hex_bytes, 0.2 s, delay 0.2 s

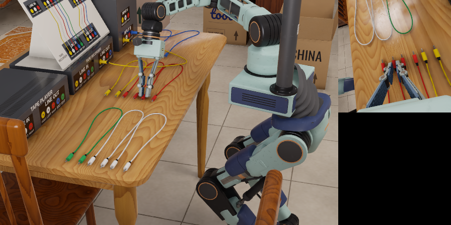R -95 787 1637, -12 91 -41, -96 0 29, 11. Base. Camera 1571, -1 47 88, 100 1 0

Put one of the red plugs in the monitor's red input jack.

85C8026FC7E9811830F54800800800
